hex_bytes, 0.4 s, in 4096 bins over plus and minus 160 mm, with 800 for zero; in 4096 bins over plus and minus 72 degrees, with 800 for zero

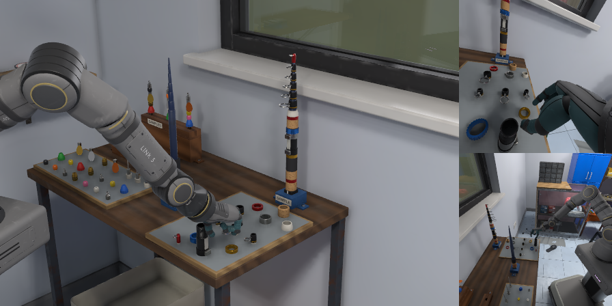R -25 680 1210, -8 89 45, 99 1 16, 21, tips 13 16 104, 13 63 105, 6 37 62. Base. Camera 748, -1 38 92, 100 2 0

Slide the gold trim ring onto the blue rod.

80C8DA909800800800BC0800800800800800800800800800800800800
